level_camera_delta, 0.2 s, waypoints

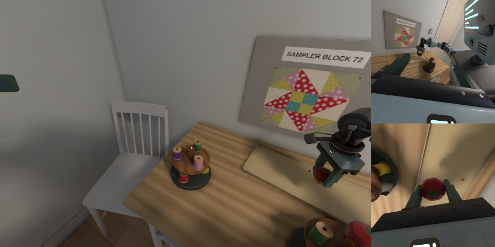R 451 433 339, 1 100 0, 15 0 99, 52. L -216 60 133, 98 7 16, 17 -12 -98, 110. Base. Camera 1337, 0 55 83, 100 0 0

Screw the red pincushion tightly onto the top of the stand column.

R447487512499466500492 L500500500 B500500500
